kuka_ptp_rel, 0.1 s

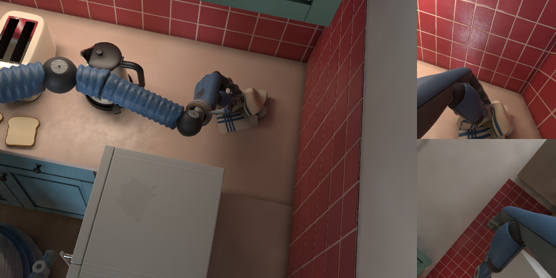R joints 154 35 34 138 -1 59 39, 654 -69 1369, 54 84 -4, 83 -53 16, 154, tips 26 -17 196, 37 167 199, 7 168 200, -22 168 194. L joints 82 37 88 47 29 77 -26, 948 729 950, 66 33 -67, 42 -91 -4, 0, tips 27 -61 196, 32 -87 200, 11 -72 101, -18 -69 90. Torso joints 249. Camera 856 -199 2471, 1 44 -90, 98 17 10

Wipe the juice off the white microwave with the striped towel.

L: PTP_REL {A1 -0.68, A2 -1.01, A3 -0.19, A4 -2.77, A5 0.19, A6 -1.75, A7 -0.11}
